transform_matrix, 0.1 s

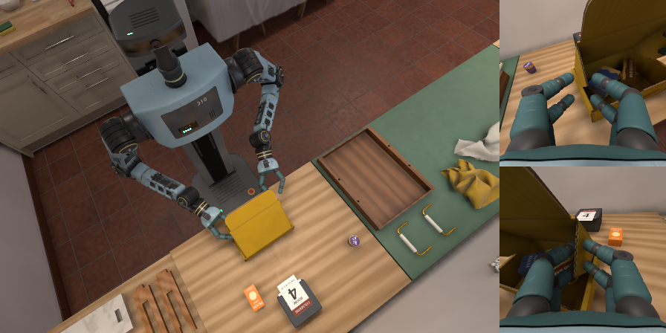R 456 -111 133, 92 31 -26, 29 -95 -12, 0, tips 18 -7 131, 19 7 130, -19 7 131, -19 -7 131. L 410 120 144, 89 -29 -36, -36 -92 -14, 24, tips 18 20 131, 19 -20 131, -19 -21 131, -19 20 131. Base. Camera 671 -71 1104, -39 16 -91, 54 84 -8
right matrix: 0.281 0.285 0.916 0.456 -0.040 -0.951 0.308 -0.111 0.959 -0.123 -0.255 0.133; gripper: 0.000; thumb: 0.018 -0.007 0.131; index: 0.019 0.007 0.130; middle: -0.019 0.007 0.131; ring: -0.019 -0.007 0.131
left matrix: 0.296 -0.357 0.886 0.410 -0.253 -0.924 -0.287 0.120 0.921 -0.139 -0.363 0.144; gripper: 0.024; thumb: 0.018 0.020 0.131; index: 0.019 -0.020 0.131; middle: -0.019 -0.021 0.131; ring: -0.019 0.020 0.131
base: 0.000 0.000 0.000

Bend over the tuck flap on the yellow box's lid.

right matrix: 0.275 0.294 0.915 0.457 -0.043 -0.947 0.317 -0.111 0.960 -0.127 -0.248 0.133; thumb: 0.018 0.003 0.126; index: 0.019 0.000 0.127; middle: -0.019 -0.005 0.126; ring: -0.019 0.007 0.125
left matrix: 0.299 -0.413 0.860 0.410 -0.440 -0.860 -0.259 0.124 0.847 -0.301 -0.439 0.143; middle: -0.019 -0.020 0.131; ring: -0.019 0.019 0.131
